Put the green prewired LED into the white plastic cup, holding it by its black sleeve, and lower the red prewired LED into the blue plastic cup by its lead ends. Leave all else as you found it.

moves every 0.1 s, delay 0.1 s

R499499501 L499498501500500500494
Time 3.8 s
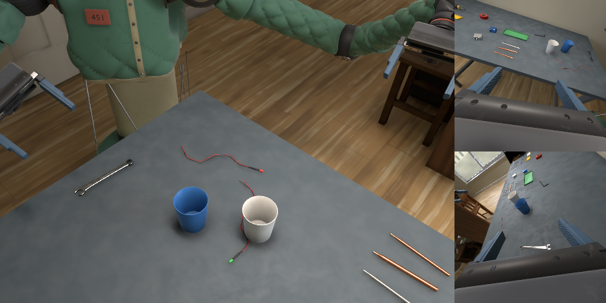C546 R421626383579545460445525420110e288686427 L596624416450545426418501557110e600680550

L499489501501500499500
L499475502503501497489
L494468498505501495500
L486469492506501495491
L476477483507502494500
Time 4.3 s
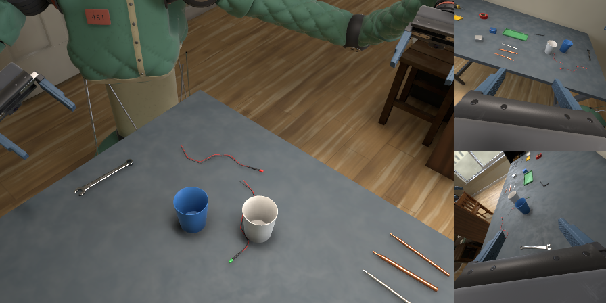C546 R421626383579546460445525420110e288686427 L593613414452552430418502558087e607665548

L467488476507502494492
L462495472507502494500
L462499472506502494500
L464499474505501495491e509423496
L471499480504501496500
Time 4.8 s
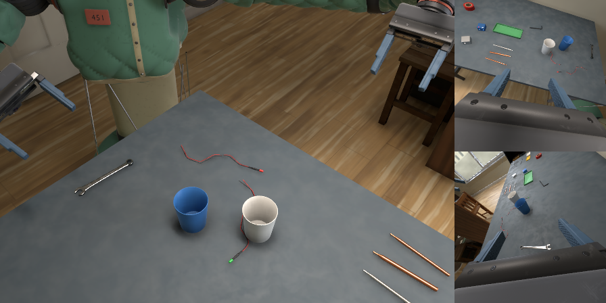C546 R421626383579546460445525420110e288686426 L574611398456566440421503561070e615628545

L478499485503501497500
L478499485503501497491e494420494
L475499482504501497500
L470500479504501496500
L467499476505501495492
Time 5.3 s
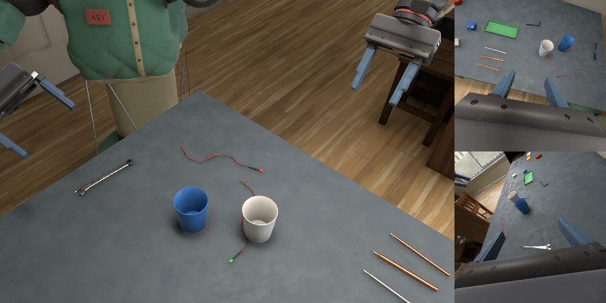C546 R421626383579546460445525420110e288686427 L562611388460574446422504563061e611587540

L463499473506501495500
L459500470506502495491
L459500470506502495500
L459500469506502494491
L458499469506502494500
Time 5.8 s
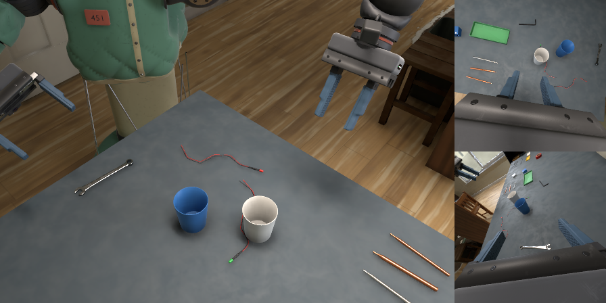C546 R421626383579546460445525420110e288686426 L540612371466584457425503566035e595553516

L458499470506501494492
L458500470507501494500
L460501470507502494494e462479442
L465509474507502494500e471495444
L471519478506502494500e484513447
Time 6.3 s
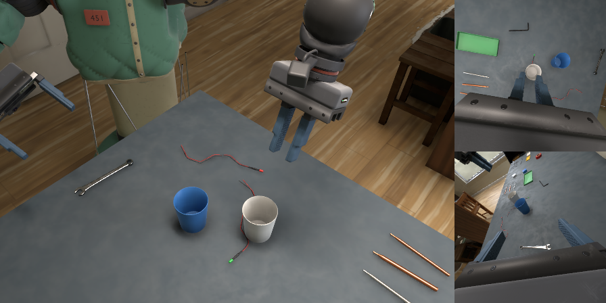C546 R421626383579546460445525420110e288686426 L521614356475592469427503568021e579539493

L480531485506502495500e495527453
L486541490507501495497e492524456
L489547493506501494500e491523459
L489548495506502494500e491525460
L490551495507502494500e486523459
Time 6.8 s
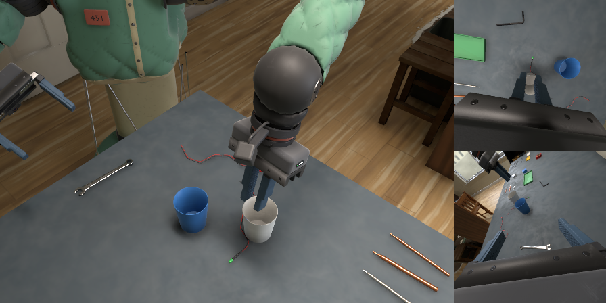C546 R421626383579546460445525420110e288686426 L510638348485597483430501571018e573550467

L491549494507502494500e480518460
L492540495505501495500
L494530497504501496497
L497514500
hold
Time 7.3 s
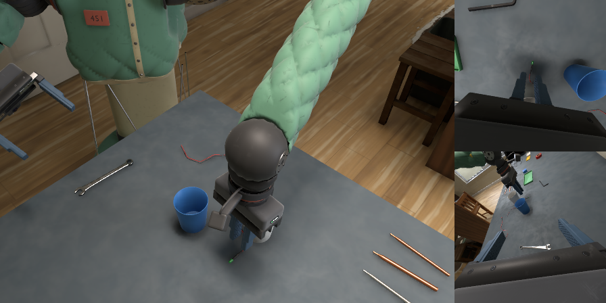C546 R421626383579545460445525420110e288686426 L507658345493600493432500573018e566555455

hold
hold
hold
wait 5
L500497502
hold
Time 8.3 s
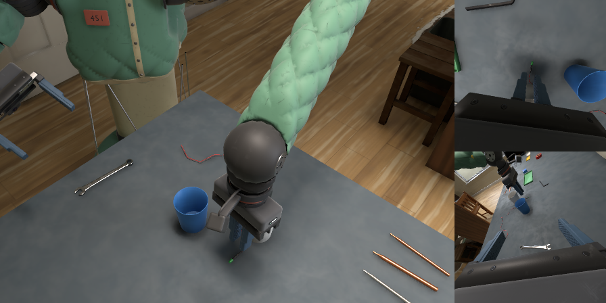C546 R421626383579545460445525420110e288686426 L507658345493599493432500573015e566555455

hold
hold
L500505500
L500512500
L500518500
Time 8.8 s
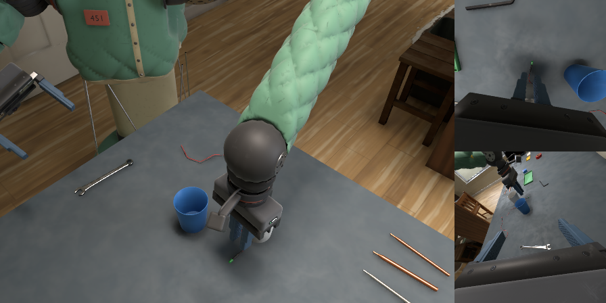C546 R421626383579545460445525420110e288686426 L507658345493599493432500573015e565555454

L500520500500499500500
L500517500
L499512501
L499508501
L500505501
